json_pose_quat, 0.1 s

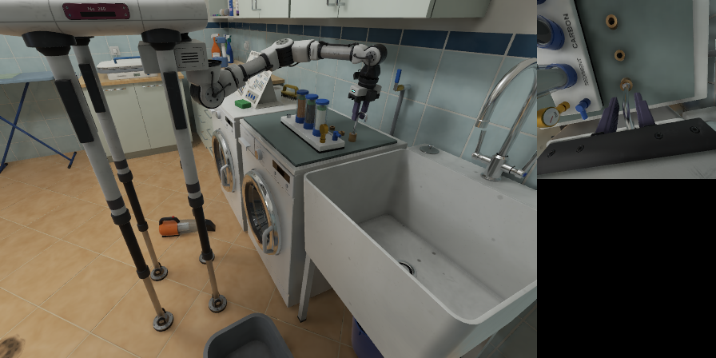R 779 -236 970, -1 11 -99, 100 3 -1, 28. Base. Camera 78 -1023 1307, 31 78 -53, 93 -38 -1
{"arm": {"position": [0.779, -0.236, 0.970], "rotation": [0.040, -0.694, -0.718, -0.035], "gripper": 0.028}, "base": [0.000, 0.000, 0.000]}

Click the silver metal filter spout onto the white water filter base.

{"arm": {"position": [0.779, -0.236, 0.966], "rotation": [0.039, -0.694, -0.718, -0.034]}}
